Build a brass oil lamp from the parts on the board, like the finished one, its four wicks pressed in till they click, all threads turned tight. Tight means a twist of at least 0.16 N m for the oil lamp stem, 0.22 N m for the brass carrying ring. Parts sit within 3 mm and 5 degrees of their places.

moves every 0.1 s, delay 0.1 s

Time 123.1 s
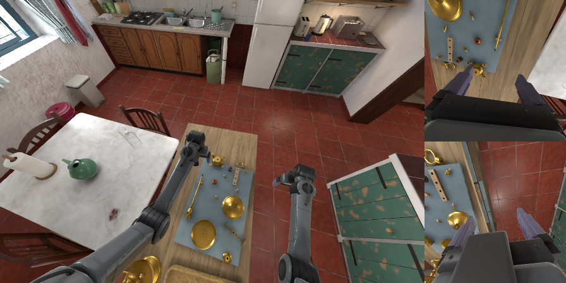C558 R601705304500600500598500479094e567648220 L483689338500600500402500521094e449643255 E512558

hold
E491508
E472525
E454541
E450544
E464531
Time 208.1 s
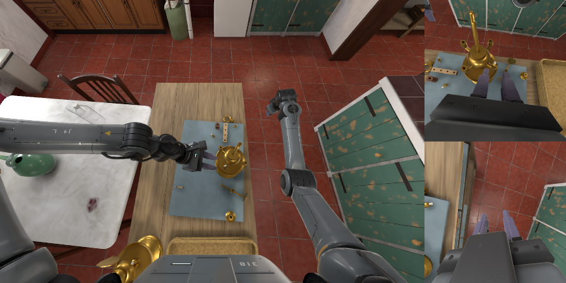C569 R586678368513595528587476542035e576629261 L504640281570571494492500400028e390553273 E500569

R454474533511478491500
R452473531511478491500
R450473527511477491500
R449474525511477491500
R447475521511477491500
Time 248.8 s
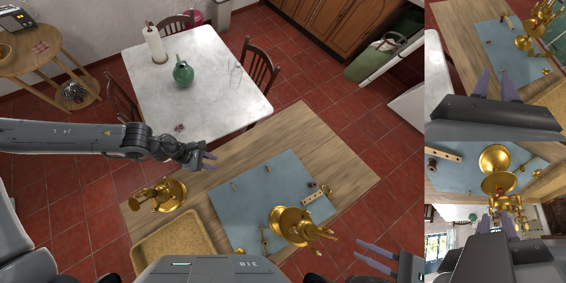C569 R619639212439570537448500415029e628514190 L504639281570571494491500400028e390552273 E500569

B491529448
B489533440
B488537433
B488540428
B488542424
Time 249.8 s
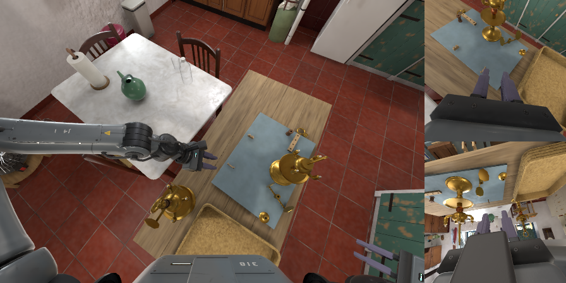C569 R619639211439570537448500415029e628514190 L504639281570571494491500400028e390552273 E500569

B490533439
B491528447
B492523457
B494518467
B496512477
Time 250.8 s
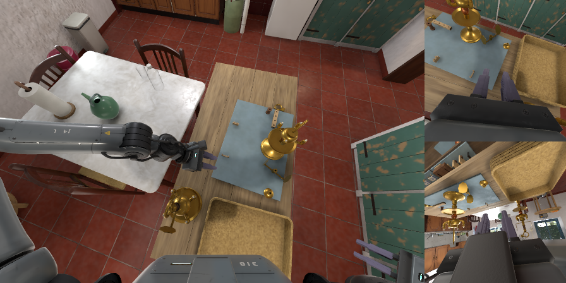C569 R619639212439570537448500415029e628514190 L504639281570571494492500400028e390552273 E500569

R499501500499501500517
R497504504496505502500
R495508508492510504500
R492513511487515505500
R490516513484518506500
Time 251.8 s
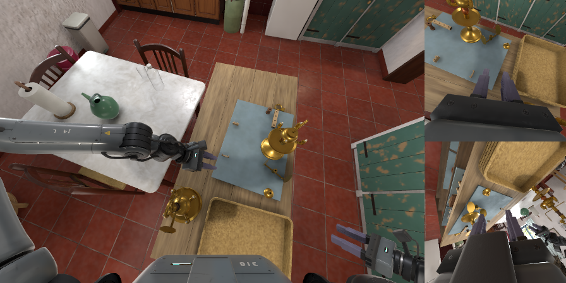C569 R611650221444575535420463452046e632520188 L504639281570571494492500400028e390552273 E500569

R488517514483520507500
R489517513483520507500
R489516513483520507500
R488516514483521507500
R488517514483521507500
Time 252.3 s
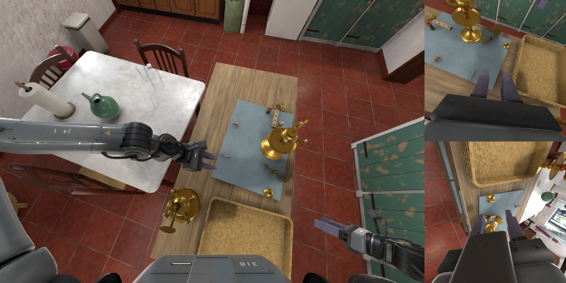C569 R605660228446578531418443500046e637529190 L504639281570571494492500400028e390552273 E500569

R489517513482520508500
R489516513482520508500
R488516513483520507500
R488516514483520507500
R488516514483520507500
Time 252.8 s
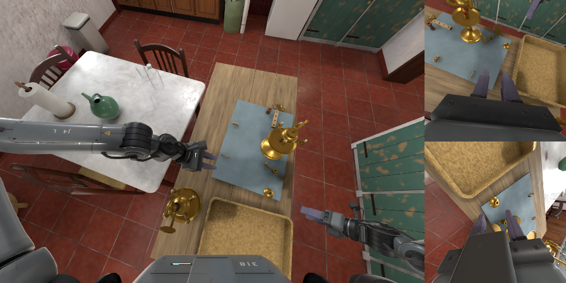C569 R598669235446580526436441549046e643540193 L504639281570571494492500400028e390552273 E500569

R489516514482520507500
R488516513482520507500
R488516514483521507500
R488516513483521507500
R488516513482520507500
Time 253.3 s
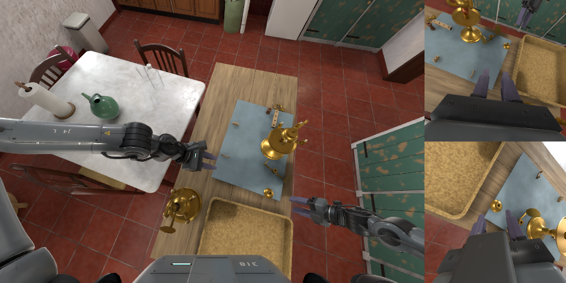C569 R592678243443580521470457585046e647553199 L504639281570571494492500400028e390552273 E500569

R487516514483520507500
R488516514483520507500
R489515513483519507500
R489514512484518507500
R491511510488514505500
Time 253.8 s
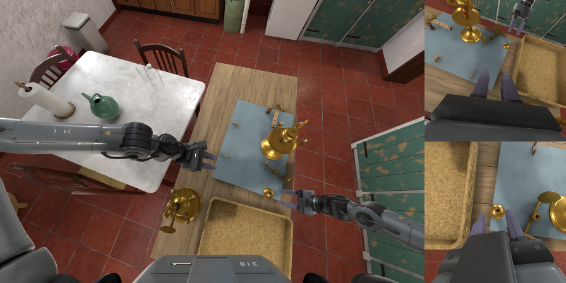C569 R585687250439578516509486599046e648566206 L504639281570571494492500400028e390552273 E500569

R495507506492509503500
R498503503496505501500
hold
hold
hold
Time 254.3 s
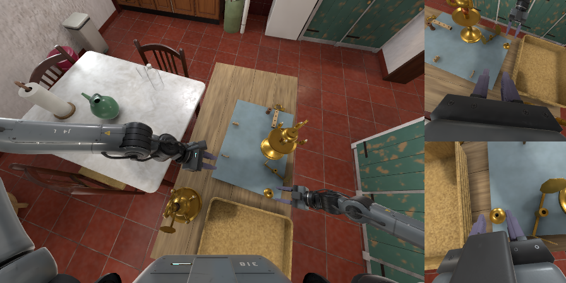C569 R582690254438577516525500597046e648571209 L504639281570571494492500400028e390552273 E500569

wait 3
R496510501
R491520502
R489523503
R491521503
R493518502
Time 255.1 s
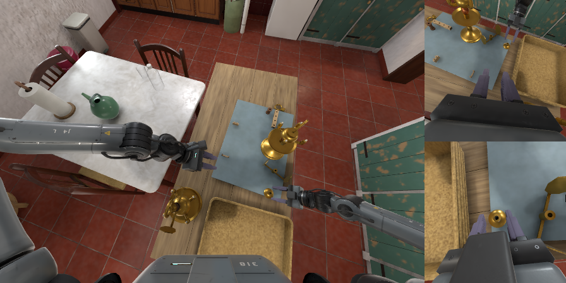C569 R579697254438577516525500597046e647578212 L504639281570571494492500400028e390552273 E500569

R493515501
R496508501
R499502500
hold
R501500500500500500460
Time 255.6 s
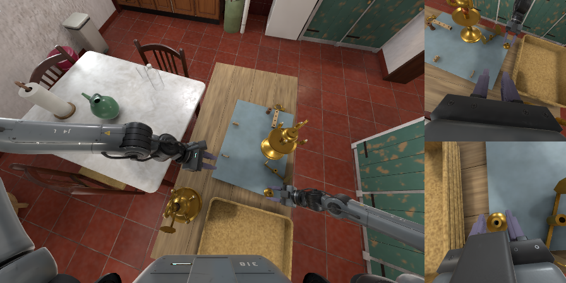C569 R577703255438577516525500597046e646583215 L504639281570571494492500400028e390552273 E500569

R500500500500500500460
R500500500500500500460
hold
R500500500500500500470
hold
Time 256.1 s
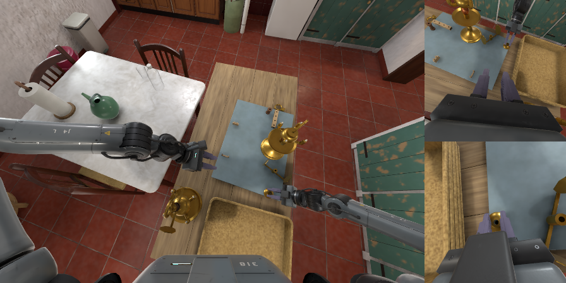C569 R577703255438577516525500597021e646583215 L504639281570571494492500400028e390552273 E500569

hold
R500501500
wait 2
R500487500
R500472501
R502462507500502500500
R503458514500504501500
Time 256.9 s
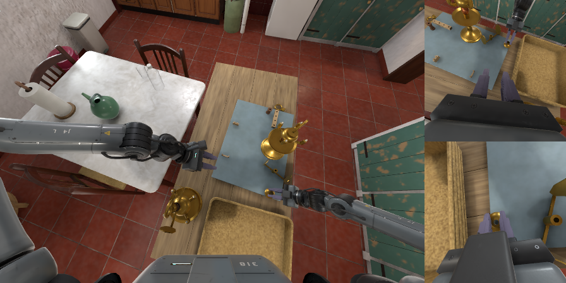C569 R577697255438577516525500597021e647579213 L504639281570571494492500400028e390552273 E500569

R505454522500506501500
R507452528500507500500
R508451531500508500500
R507451532501509501500e499480484
R507451532501509501500e498485484
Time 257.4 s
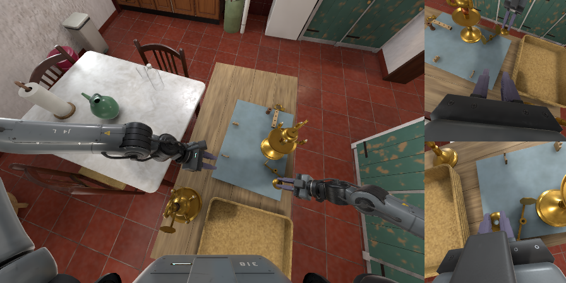C569 R580672267441577523536500593021e648563206 L504639281570571494492500400028e390553273 E500569

R508451531500508500500
R509451531500508500500
R508451532500509500500
R507451532500509500500
R507450532500509501500
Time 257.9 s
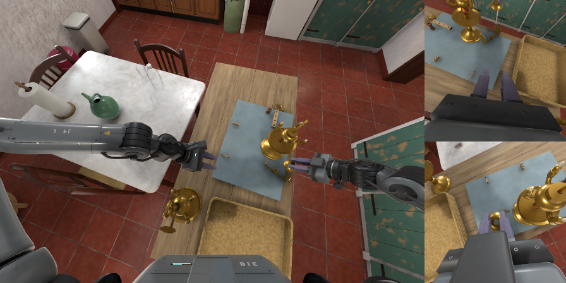C569 R584645285445577533551500586021e647556199 L504639281570571494492500400028e390552273 E500569

R508451531500509501500
R509451531500508500500
R509453534500508500500
R509458537500508500500
R510473542501506500500
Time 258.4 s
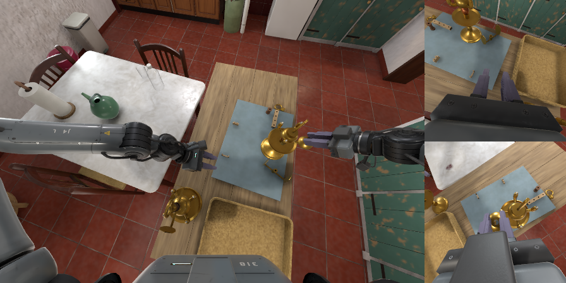C569 R589618302451577541565501576021e647558202 L504639281570571494492500400028e390552273 E500569

R510489544501504500500
R508501535
R505506523500501500500
R503505511
hold
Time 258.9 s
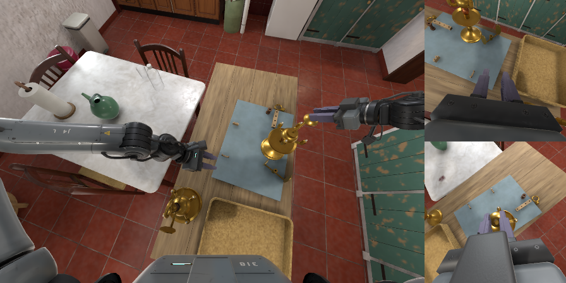C569 R593612321453576545570501572021e647568219 L504639281570571494492500400028e390552273 E500569

hold
hold
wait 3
R500501500
R500503500
R500507500
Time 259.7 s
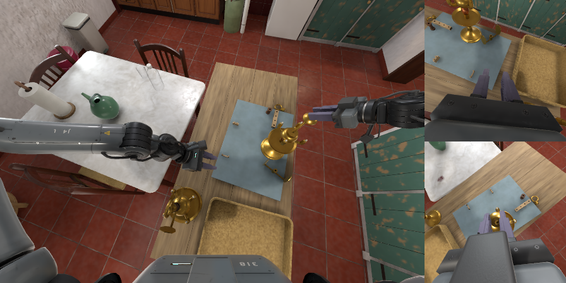C569 R594613322454576545570500572021e647568220 L504639281570571494492500400028e390552273 E500569

R500511500
R500514500
R500516500
R500524500
R501534500
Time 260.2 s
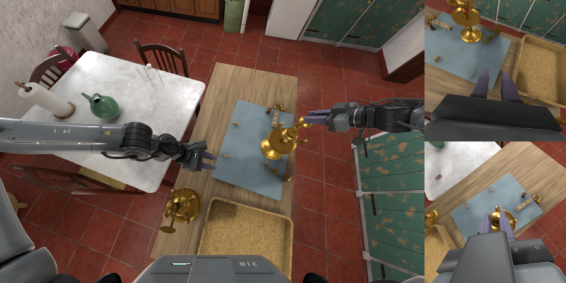C569 R593621322454576545570500572021e647569219 L504639281570571494492500400028e390552273 E500569

R500541500
R500541500
R500535500
R500525500
R500513500
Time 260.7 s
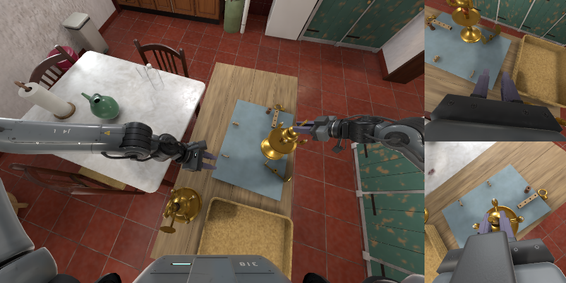C569 R593641322454576545570501572021e646573220 L504639281570571494492500400028e390552273 E500569

hold
R501500499
hold
R500501499500500499515
R500500500
hold
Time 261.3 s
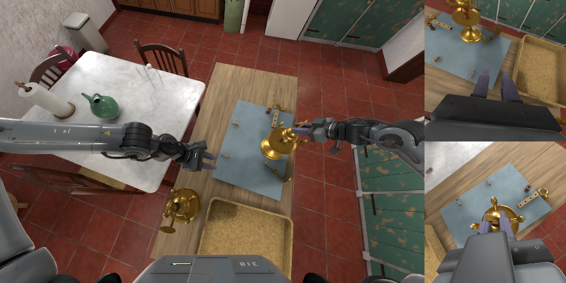C569 R593643322454577545570500572021e646574220 L504639281570571494492500400028e390552273 E500569

hold
hold
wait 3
R504491496
R509482491
R514475487
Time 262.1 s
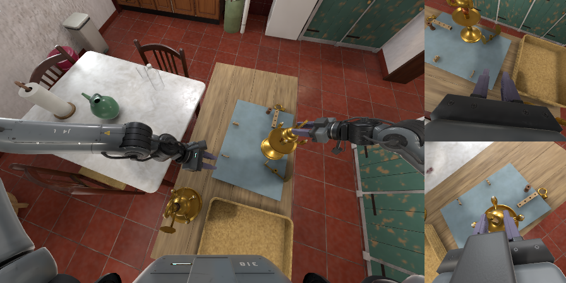C569 R595640321454577545570500572036e647573219 L504639281570571494492500400028e390552273 E500569

R514473486
R511477489
R507485493
R504493497
hold
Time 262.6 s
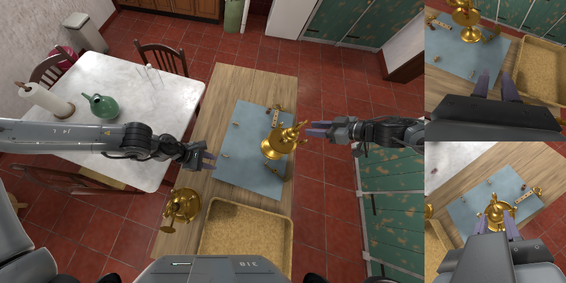C569 R600629315454577545570500572036e648564211 L504639281570571494492500400028e390552273 E500569

R500500500
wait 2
B501500496
B503501489
B506502481
B508503473
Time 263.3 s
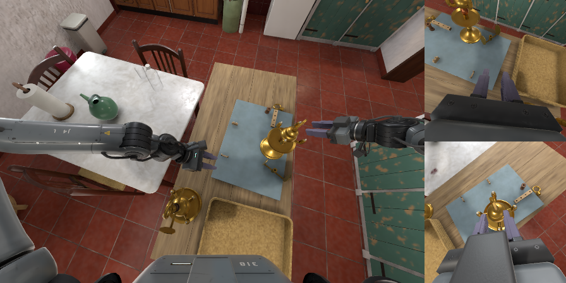C569 R601629315454577545570500572036e648564211 L504639281570571494492500400028e390552273 E500569

B510504466
B512504459
B514504452
B515505445
B517506440
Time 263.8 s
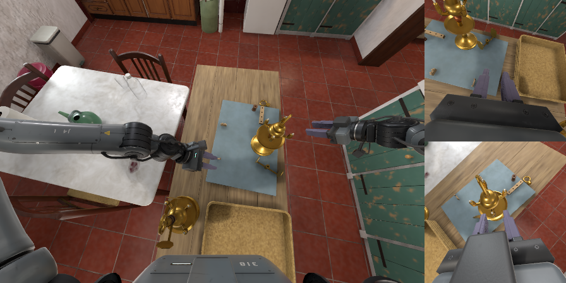C569 R601629315454577545570500572036e648564211 L504639281570571494492500400028e390552273 E500569

B519506435
B520506430
B521507426
B522507423
B523507421
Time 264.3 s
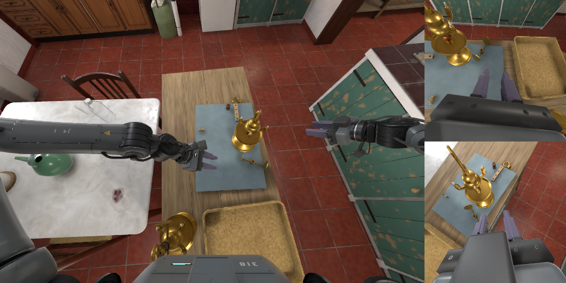C569 R601629315454577545570500572036e648564211 L504639281570571494491500400028e390552273 E500569

B524507419
B524508418
B524508418
B523507418
B523507419
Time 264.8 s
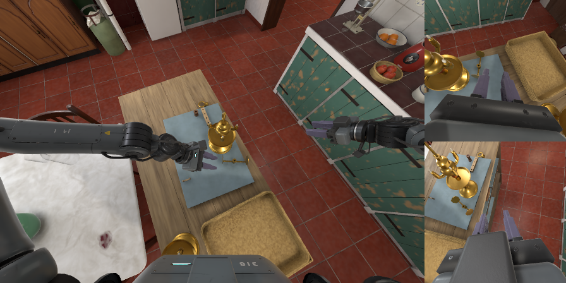C569 R601629315454577545570500572036e648564211 L504639281570571494491500400028e390552273 E500569

B523507421
B522507425
B521506428
B519506432
B518506437
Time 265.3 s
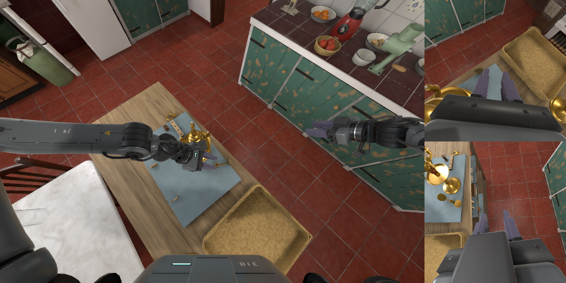C569 R600629315454577545570500572036e648564211 L504639281570571494491500400028e390552273 E500569

B517506443
B515505449
B513504455
B511503461
B509503469
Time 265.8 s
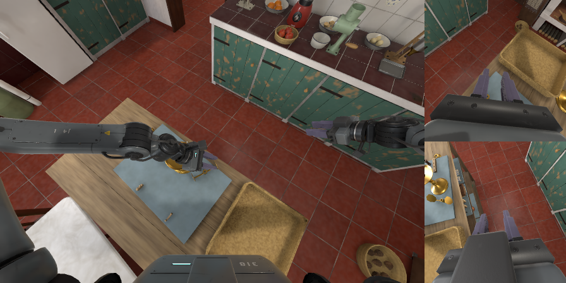C569 R601629315454577545570500572036e648564211 L504639281570571494491500400028e390552273 E500569

B506503477
B504502484
B502501492
hold
hold
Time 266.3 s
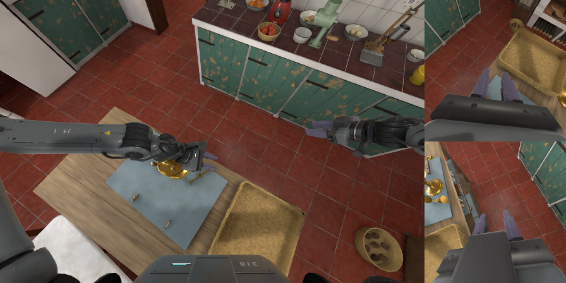C569 R601629315454577545570500572036e648564211 L504639281570571494491500400028e390552273 E500569

hold
hold
L497510500499497505520
L493521500497493511500e512503509
L490531500496489517500e519508514
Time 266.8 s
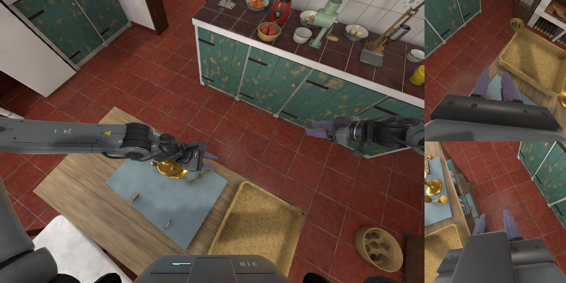C569 R600629315454577545570500572036e648564211 L503641281568573495493500400028e391552274 E500569

L487537500495487520500
L486539499494487522500
L486539499494486523500
L486539498495486522500
L485538497495486522500
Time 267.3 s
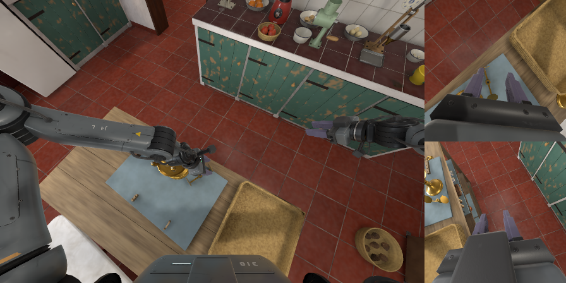C569 R600629315454577545570500572036e648564211 L496661281537593499519492402048e407555284 E500569

L484538498495486522500e552512514
L485537498494487522500
L486535497494487521500
Re500500501 L488531497495488520500e539529504
L490524498497491515500e526531501
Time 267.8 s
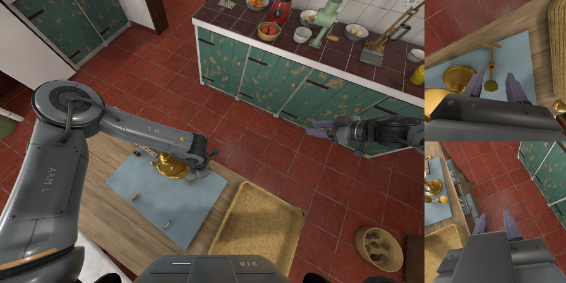C569 R601629315454577545570500572036e648564211 L488680279498600493546495411048e433563290 E500569

L494515498498494510500e515521499
L496507499
hold
L500501500500500500500
hold
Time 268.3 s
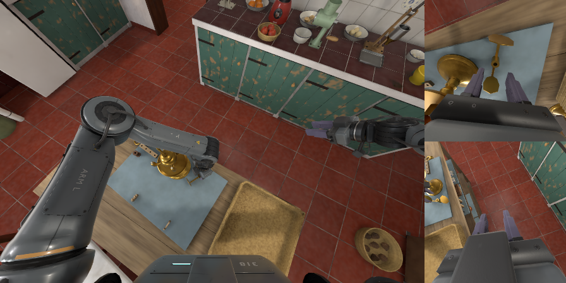C569 R601629315454577545570500572036e648564211 L485689278483598489555500416048e441573290 E500569

hold
hold
hold
L498510500
L497520499e499519498
L496524498e497525497
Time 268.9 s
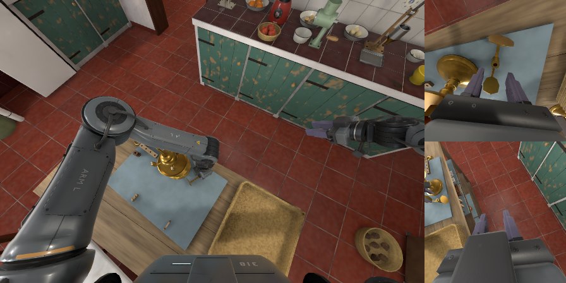C569 R601629315454577545570500572036e648564211 L485690279483598489555500416048e441574290 E500569

L496523498e497524496
L498522499e497524495
L499520499e495525494
L498518499
L497514499
